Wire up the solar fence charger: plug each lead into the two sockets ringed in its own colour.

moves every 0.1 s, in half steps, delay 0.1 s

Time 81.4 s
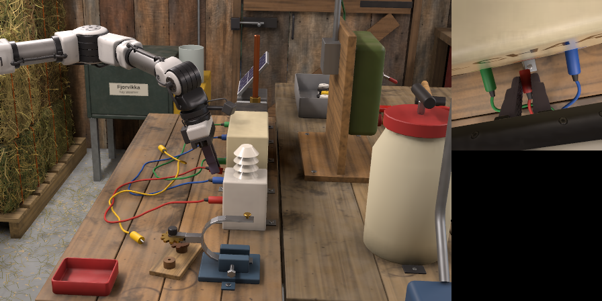C521 R496643589532595498493500400015e414581654

hold
R505496496
R505498494
hold
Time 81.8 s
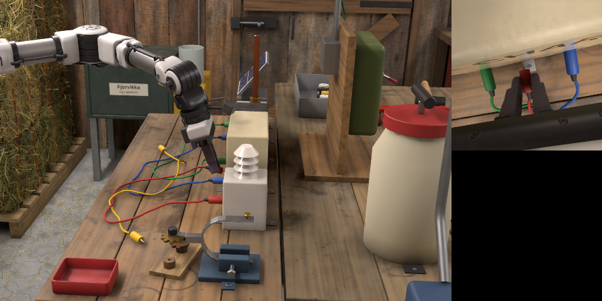C521 R496643588532595498494500400015e414581654

R506498496
R505498496
R505498494
R505500494
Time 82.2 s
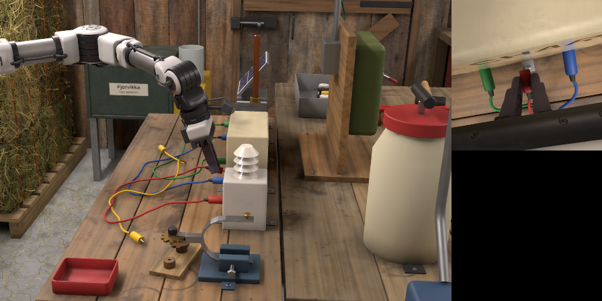C521 R496642588532595498494500400015e414581653

R505500494
R505500494
R505502494
R505504494
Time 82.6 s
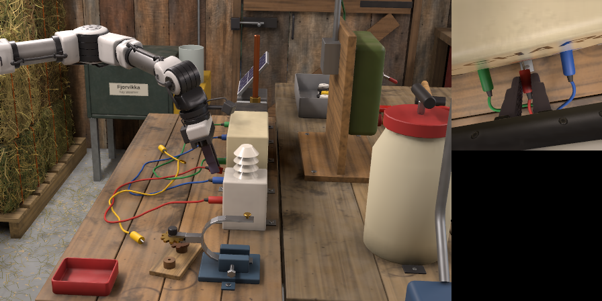C521 R496642587532595498494501400015e415581653

hold
R505504496
R504506497
hold
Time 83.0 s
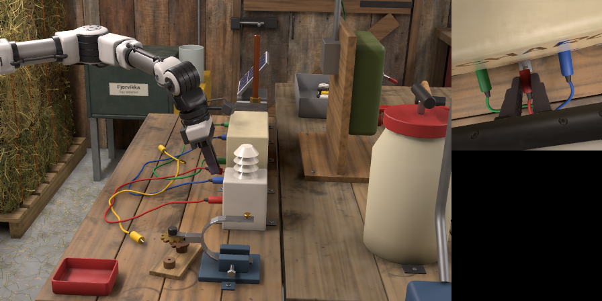C521 R496643586533595498494500400015e415581653

R505506498
hold
hold
R504506500
hold
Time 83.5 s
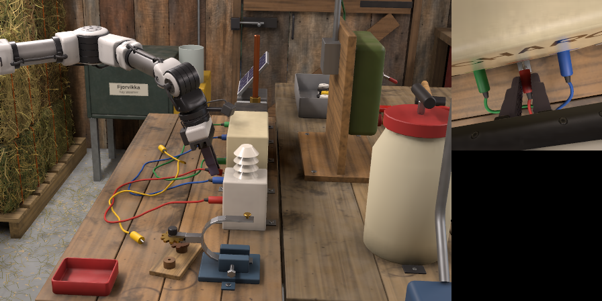C521 R496643586533594498493500400015e415581653

R504508500
hold
R505506503
hold
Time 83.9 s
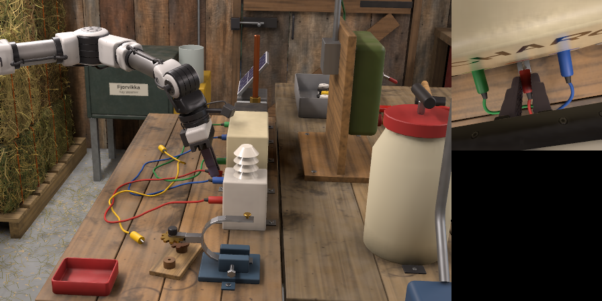C521 R496644586533594498493500400015e415582653

hold
R506502501
hold
hold
R496504500499500497500
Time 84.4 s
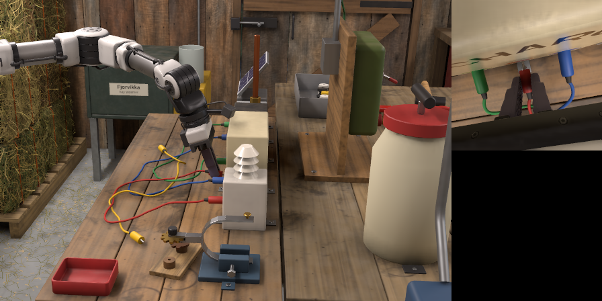C521 R496644586533594498493500400015e415582653

R487504500499500493500
R470508507499500488500
R459514515500500487500
R469530518499500484500
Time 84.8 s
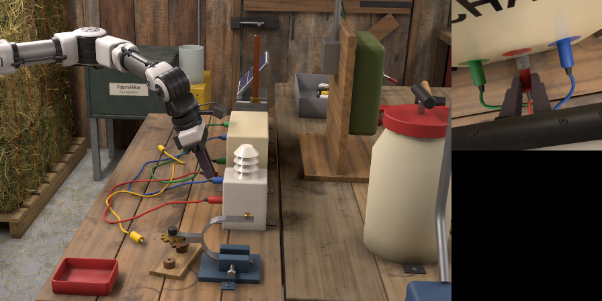C521 R490646588539592498493500400015e411583659

R486542511499500484500e482520527
R497538505499500484500e490516515
R499524502500500487518
hold
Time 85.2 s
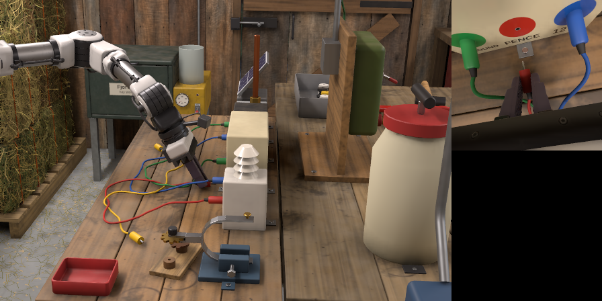C521 R489653589550587497493501400015e408586663

hold
R501502498
hold
hold
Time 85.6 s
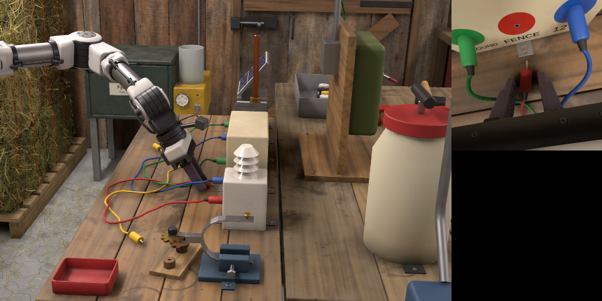C521 R488653589550586497493501400032e407587663

R501500498500516500500
R502500496498530499500
R502498496498536499500
R500498496500532500500e489496512
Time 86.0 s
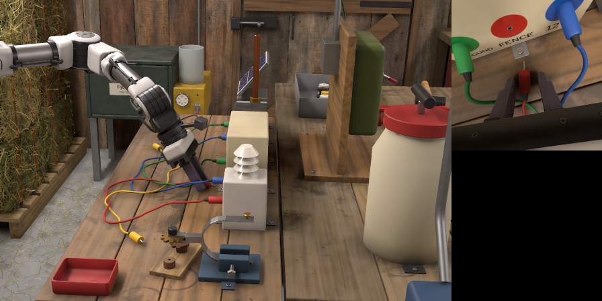C521 R489653588549586486473500404033e405587666

R499504497500520500500
R500510500500508500500
hold
hold
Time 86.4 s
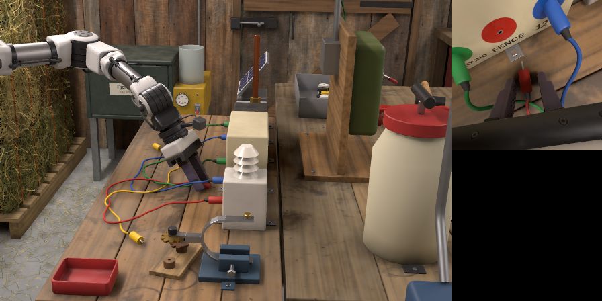C521 R488653588548586483467500406033e404587667

R500508500501500503468
hold
hold
hold
hold
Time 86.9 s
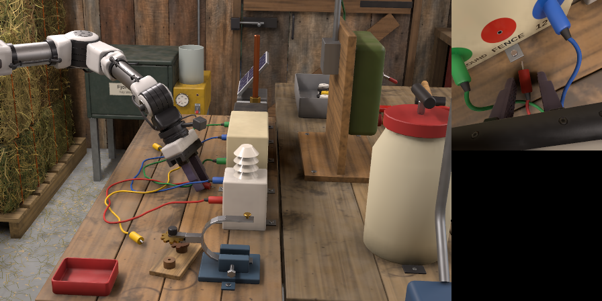C521 R488653588547586484467500406026e405587667

R502508501
hold
hold
R502482501500490500500
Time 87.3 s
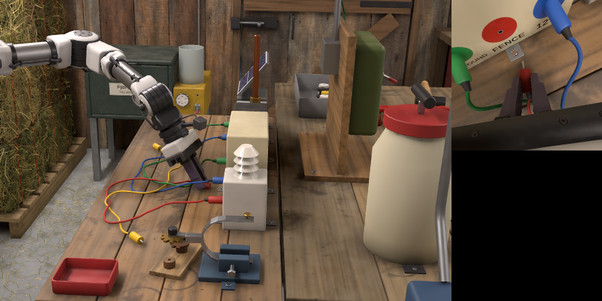C521 R488653588547587483467500406014e405587667

R504458500500478500500
R513446502500466500500e516466481
R520456506500462500500e518468478
R515476505500472500500
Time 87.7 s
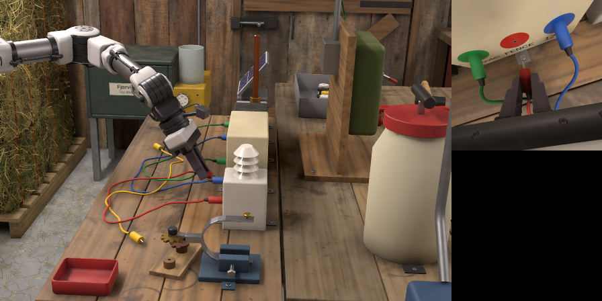C521 R491644589550587495490500400014e407581663

hold
hold
hold
R501500498499500497500
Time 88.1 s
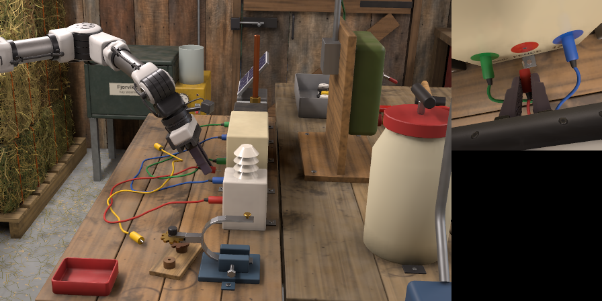C521 R492644589550586496493500400014e408581662

R506500496499500488500
R513498493499500479500
R513496491499500479500
R511498492
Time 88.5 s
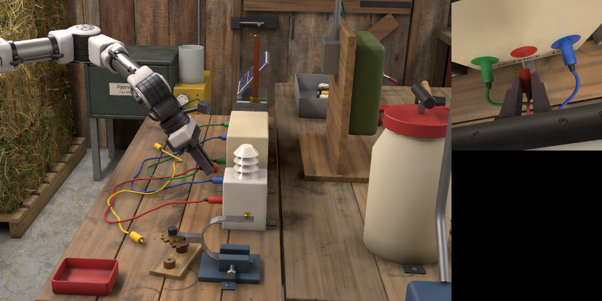C521 R494643588560580496493500400014e407583663

R510500494499500497500
R512500495
R511500497
R510500498
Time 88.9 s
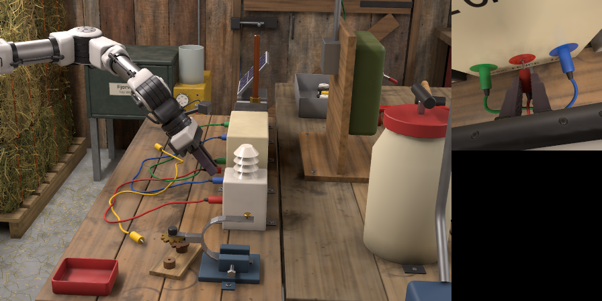C521 R496643587560580495492500400014e408583662

R511500501
R512500499
hold
R507500499
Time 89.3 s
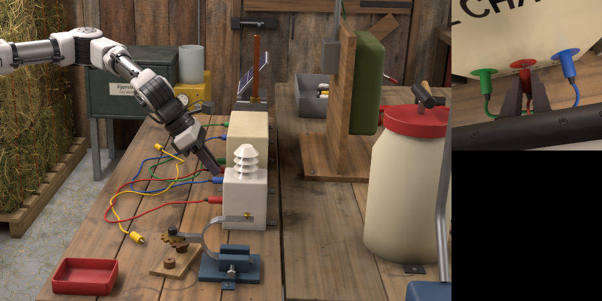C521 R497643587560580496493500400014e409584661

hold
hold
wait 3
R507500499e501492498
R510500498
